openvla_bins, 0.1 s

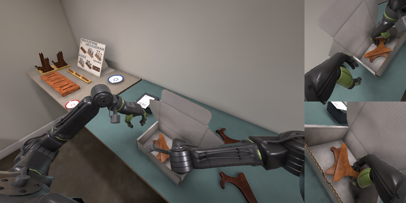R 105 251 561, 1 76 65, 31 -62 72, 21, tips 15 30 124, 24 66 125, 7 65 125, -10 43 55, -22 42 51. L -73 106 564, 0 75 66, -90 28 -33, 34, tips 14 -22 124, 24 -71 126, 7 -71 125, -10 -40 66, -22 -39 59. Base. Camera 591, 0 -75 -66

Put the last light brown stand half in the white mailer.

128 128 128 128 128 128 17 127 122 130 128 131 129 129 132 130 128 128 128 128 128 128 128 128 128 128 128 128 90 128 128 128 128 128 128 128 128 128 128 128 128 128 128 128 128 128 128
